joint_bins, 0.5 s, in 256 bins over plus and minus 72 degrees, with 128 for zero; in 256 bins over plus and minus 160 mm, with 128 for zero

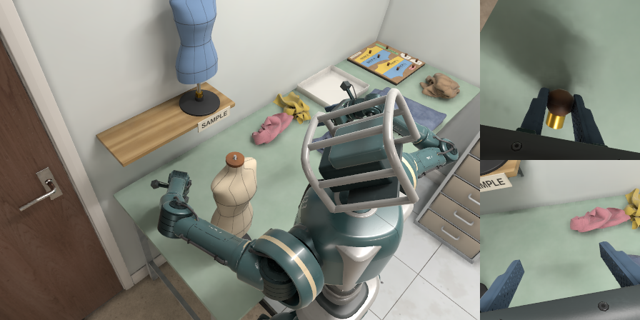R joints 138 112 -111 142 -103 73 27, 373 -361 366, 76 10 -65, 13 -99 -1, 100. L joints 83 17 -121 58 -90 54 67, 600 165 37, 19 7 -98, 35 -94 0, 30. Torso joints 461. Base. Camera -131 559 1201, 47 -48 -74, -68 -73 4

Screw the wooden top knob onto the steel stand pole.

128 128 128 128 128 128 128 231 138 158 140 154 148 141 77 0 128 128 128 128
